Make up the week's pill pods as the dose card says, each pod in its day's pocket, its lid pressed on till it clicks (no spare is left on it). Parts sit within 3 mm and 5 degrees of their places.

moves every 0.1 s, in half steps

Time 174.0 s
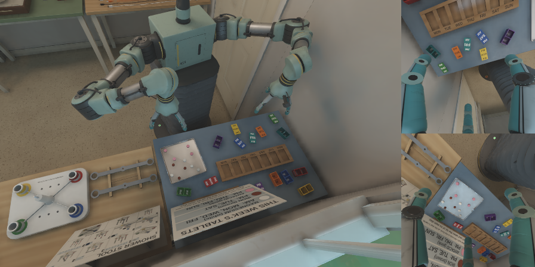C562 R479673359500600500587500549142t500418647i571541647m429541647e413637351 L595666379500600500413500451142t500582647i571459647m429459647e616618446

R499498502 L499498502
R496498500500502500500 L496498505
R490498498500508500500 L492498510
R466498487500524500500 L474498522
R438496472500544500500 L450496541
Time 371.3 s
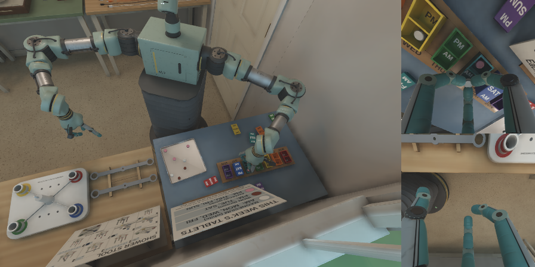C562 R368714362500600500402500522062t500415646i513508647m486508647e339646426 L581728329500600500498500400011t500514631i512494631m488493631e615653389

L499514502
L499512502
hold
hold
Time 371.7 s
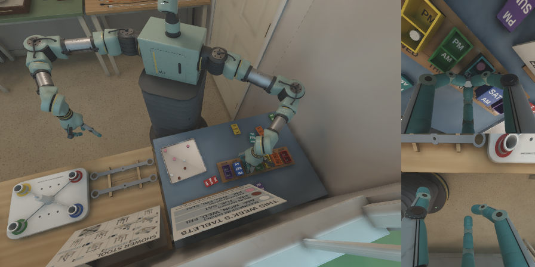C562 R368714362500600500402500522062t500415646i513508647m486508647e339646426 L581730329500600500498500400011t500514631i512494631m488493631e615653389

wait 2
Lt500497498i495504497m505503497
Lt500501500i499500500m501500500
Lt500502500i501499500m499499500
Lt500503500i502498500m498498500
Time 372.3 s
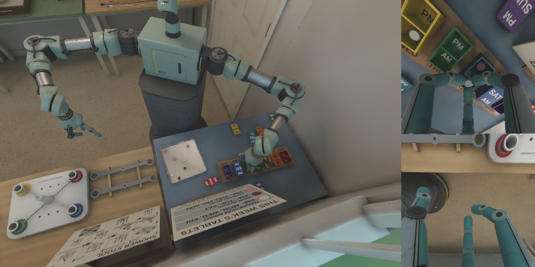C562 R368714362500600500402500522062t500415646i513508647m486508647e339646426 L581730329500600500498500400014t500516632i513493632m488493632e615653389

Lt500503499i503498499m497498499
Lt500503500
Li503498500m497499500
Lm497499501
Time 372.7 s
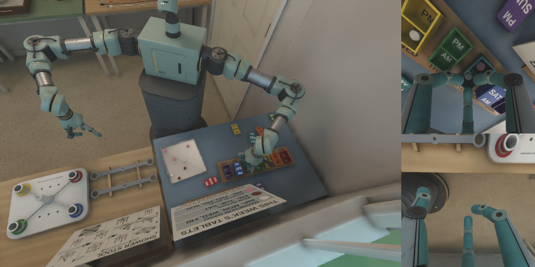C562 R368714362500600500402500522062t500415646i513508647m486508647e339646426 L581730329500600500498500400021t500519632i516491632m484491631e615653389

L499490502t500501501i502499501
L499478502
L499466502
L499460502
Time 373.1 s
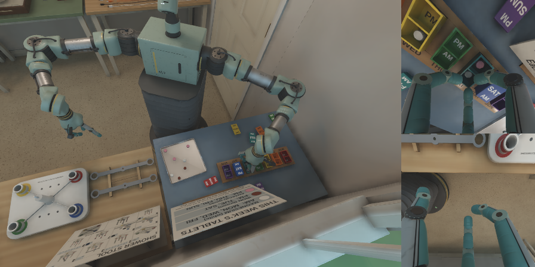C562 R368714362500600500402500522062t500415646i513508647m486508647e339646426 L581728329500600500498500400023t500520632i517490632m483490632e615653389

L499464502
hold
hold
hold
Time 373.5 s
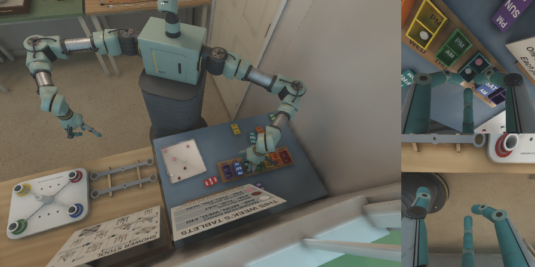C562 R368714362500600500402500522062t500415646i513508647m486508647e339646426 L581724329500600500498500400024t500520632i517490632m483490632e616652390

hold
L494498504
L483498504
L455498506500496500500e489496472
L422498507500494500500
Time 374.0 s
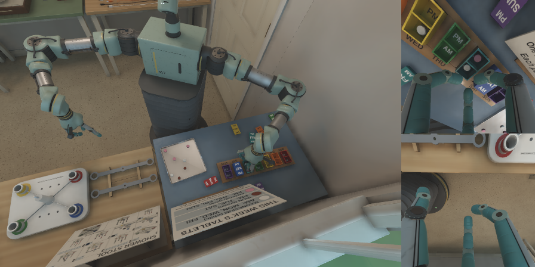C562 R368714362500600500402500522062t500415646i513508647m486508647e339646426 L577724330500600500499500400024t500520632i517490632m483490632e615652389

L383498509500490500500
L354500513500490500500
L333500516500488500500
L327500515500486500500
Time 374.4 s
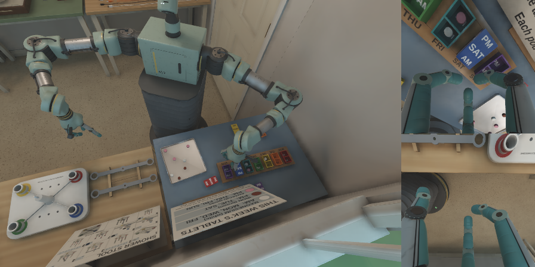C562 R368714362500600500402500522062t500415646i513508647m486508647e339645426 L554724331501600500505500400024t500520632i517490632m483490632e609653378

L323500516499486502500
L323500516499486502500
L322500518501486503500e379524390
L320500517502486501500e363522392
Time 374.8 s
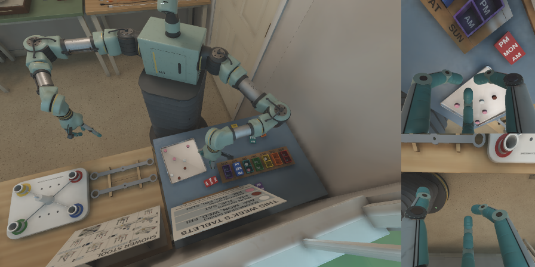C562 R368714362500600500402500522062t500415646i513508647m486508647e339645426 L526724333500600500513500401024t500520632i517490632m483490632e594657360

L321500515500486500500e354520399
L323502516500486500500
L331510517499488502500
L344518516499488502500
